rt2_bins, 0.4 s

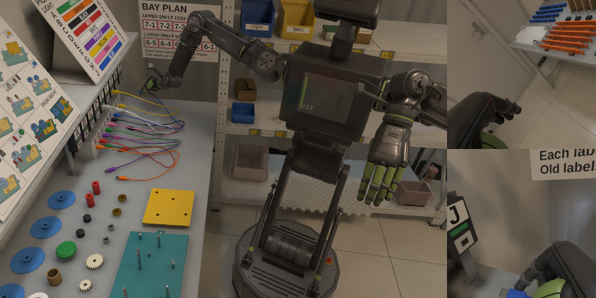R -47 -841 85, 29 -65 -71, -86 -49 9, 1, tips 15 36 124, 15 60 126, 6 45 62, -10 43 56, -22 41 51. L 460 177 372, 0 0 -100, -100 0 0, 96, tips 15 12 123, 21 -106 124, 4 -106 125, -13 -107 122, -28 -104 102. Base. Camera 1153 124 889, -73 -32 -60, -44 90 6

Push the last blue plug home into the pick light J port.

0 119 108 155 129 128 139 255 128 128 128 128 128 128 128 128 128 128 128 128 128 128 128 127 128 128 128 128 128 0 128 128 128 128 128 128 128 128 128 128 128 128 128 128 128 128 128 128
